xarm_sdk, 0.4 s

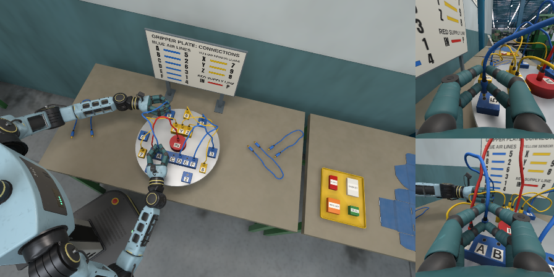R 500 -14 968, 56 83 0, 83 -56 8, 3, tips 18 -6 132, 19 14 132, -19 7 129, -19 -7 129. L 657 158 950, 76 -65 -1, -65 -76 0, 2, tips 18 8 132, 19 -10 132, -19 -12 131, -19 10 130. Base. Camera 390 -414 1939, 30 29 -91, 80 -60 7
right.set_servo_cartesian([499.9, -14.3, 968.1, 91.7, -85.5, 144.2])
right.set_gripper_position(24)
right.move_thumb(18.1, -5.8, 131.9)
right.move_index(18.6, 13.6, 131.9)
right.move_middle(-18.6, 6.9, 128.6)
right.move_ring(-18.6, -6.5, 128.5)
left.set_servo_cartesian([656.7, 157.7, 950.3, -170.6, -89.5, -49.7])
left.set_gripper_position(16)
left.move_thumb(18.1, 8.1, 131.6)
left.move_index(18.6, -10.3, 131.7)
left.move_middle(-18.6, -12.1, 130.5)
left.move_ring(-18.6, 10.3, 130.4)
base.move(0.0, 0.0, 0.0)

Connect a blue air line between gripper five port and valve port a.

right.set_servo_cartesian([499.4, -14.7, 964.1, 94.7, -85.5, 141.2])
right.set_gripper_position(0)
right.move_thumb(18.1, 6.7, 125.5)
right.move_index(18.6, -5.9, 123.5)
right.move_middle(-18.6, -1.7, 125.1)
right.move_ring(-18.6, 2.5, 124.4)
left.set_servo_cartesian([656.7, 157.8, 947.3, -173.8, -89.4, -46.2])
left.set_gripper_position(0)
left.move_thumb(18.4, -17.5, 116.5)
left.move_index(18.6, 25.4, 108.3)
left.move_middle(-18.6, 20.0, 111.0)
left.move_ring(-18.6, -21.5, 110.1)
base.move(0.0, 0.2, 0.0)
